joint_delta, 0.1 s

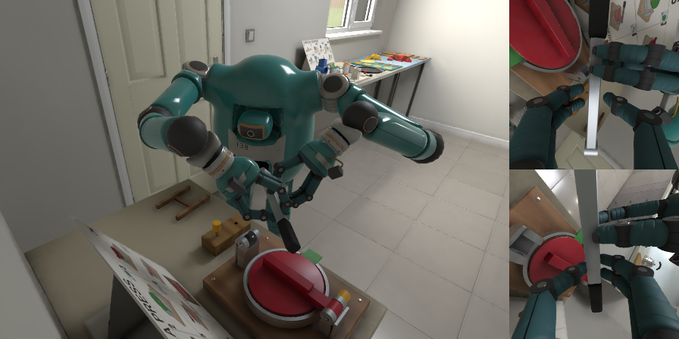R joints 90 21 -40 56 100 -81 -60, 556 114 201, -13 72 -69, -25 65 72, 13, tips 0 -16 144, 12 14 146, -12 14 146. L joints 61 63 -27 115 -93 68 -10, 502 113 205, 36 -63 -69, 22 -66 72, 26, tips 0 22 145, 12 -22 146, -12 -21 147. Torso joints 469. Base. Camera 1029 137 579, -85 -13 -51, -17 98 4

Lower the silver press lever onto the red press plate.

R500500500499501499501487t500529484i500475488m500475488 L500491491498487495503492t500495500i500504500m500505500
